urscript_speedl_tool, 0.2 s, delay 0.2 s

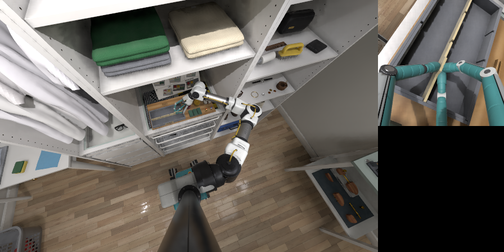R -108 918 514, -60 78 -19, -32 -1 95, 0, tips 0 -7 199, 3 4 199, -4 4 199. Base. Camera 1026, 0 92 39, 100 0 0

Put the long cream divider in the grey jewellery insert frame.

speedl(in_tool([0.005, -0.002, 0.000, 0.00, 0.00, 0.00]), a=5)
rq_move(251)
set_thumb([0.000, -0.012, 0.003])
set_index([0.014, 0.011, 0.004])
set_middle([-0.013, 0.011, 0.003])
set_base([0.000, 0.000, 0.00])
